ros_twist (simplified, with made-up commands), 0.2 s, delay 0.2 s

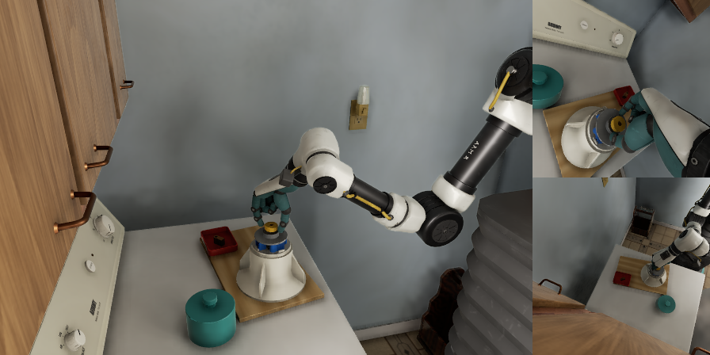R 481 -339 165, -1 0 -100, 69 -72 0, 23, tips 15 21 124, 15 74 125, 6 44 72, -10 41 63, -21 39 57. Base. Camera 693 428 634, -23 -88 -40, -97 26 0

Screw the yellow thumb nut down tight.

twist: {linear: {x: 0.000, y: -0.001, z: -0.001}, angular: {x: 0.00, y: -0.01, z: 1.89}}
gripper: {position: 0.023}
thumb: {thumb_x: 0.000, thumb_y: 0.000, thumb_z: 0.000}
index: {index_x: 0.000, index_y: 0.000, index_z: 0.000}
middle: {middle_x: 0.001, middle_y: -0.001, middle_z: 0.005}
ring: {ring_x: 0.000, ring_y: 0.000, ring_z: 0.000}
little: {little_x: 0.000, little_y: 0.000, little_z: 0.000}
cmd_vel: {linear: {x: 0.000, y: 0.000}, angular: {z: 0.00}}
